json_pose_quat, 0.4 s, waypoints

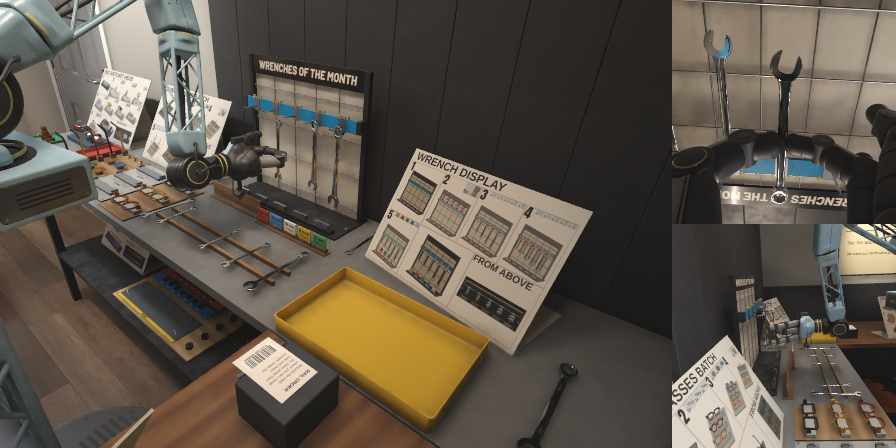R 698 -94 1045, 99 -16 -5, 16 99 0, 1, tips 0 -14 158, 30 94 177, 0 10 160, -30 94 176. Camera -171 -827 1437, 75 46 -48, 53 -84 3
{"arm": {"position": [0.698, -0.094, 1.045], "rotation": [0.685, 0.058, 0.724, -0.057], "gripper": 0.001, "thumb": [0.000, -0.014, 0.158], "index": [0.030, 0.094, 0.177], "middle": [0.000, 0.010, 0.160], "ring": [-0.030, 0.094, 0.176]}}

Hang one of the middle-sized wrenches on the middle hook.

{"arm": {"position": [0.705, -0.094, 1.060], "rotation": [0.696, 0.061, 0.714, -0.054], "gripper": 0.000, "thumb": [0.000, -0.010, 0.155], "middle": [0.000, 0.002, 0.155], "ring": [-0.030, 0.094, 0.177]}}
